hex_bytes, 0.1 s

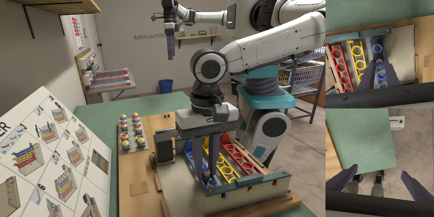R 39 149 1086, 0 100 0, 13 0 99, 128. L 82 334 377, 0 100 0, -98 0 -22, 25. Base. Camera 396, -3 39 92, 100 7 0

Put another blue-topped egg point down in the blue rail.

800800800800800800000801801806800800800B05800800800
